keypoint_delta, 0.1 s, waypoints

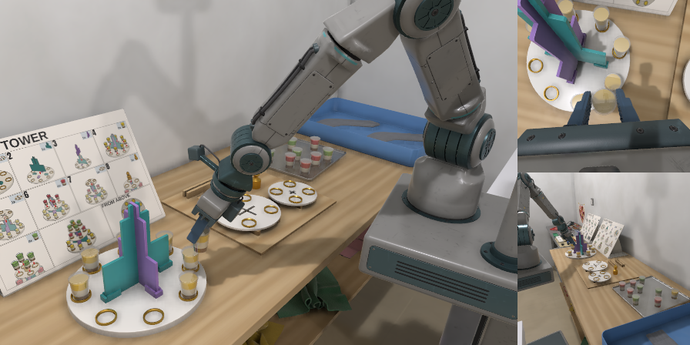R -91 497 761, -42 89 18, 38 -1 93, 37. Camera 630, 3 43 90, 100 -6 0

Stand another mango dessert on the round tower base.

R461502425502501499494501490
